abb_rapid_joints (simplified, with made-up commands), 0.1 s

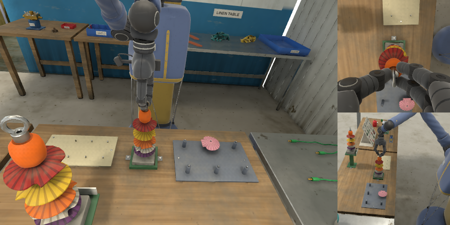R joints 138 11 -134 88 -60 47 -15, 826 -48 293, 1 1 -100, -100 7 0, 5, tips 0 -14 177, 15 14 178, -15 14 179. Torso joints 536. Base. Camera 1361 -14 655, -80 8 -60, 4 100 9
MoveAbsJ [137.5,11.2,-133.6,87.7,-59.9,47.2,-14.8], v10, fine, tool0;
g_MoveTo 5.0;
Set_thumb [0.0,-13.6,176.6];
Set_index [15.2,13.7,177.5];
Set_middle [-15.2,14.2,178.8];
Set_torso [535.9];
Set_base [0.0,0.0,0.0];

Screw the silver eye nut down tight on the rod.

MoveAbsJ [134.5,12.9,-128.0,86.3,-67.3,44.7,3.3], v300, fine, tool0;
g_MoveTo 5.1;
Set_thumb [0.0,-15.7,176.4];
Set_index [15.2,10.6,177.6];
Set_middle [-15.2,13.1,177.8];
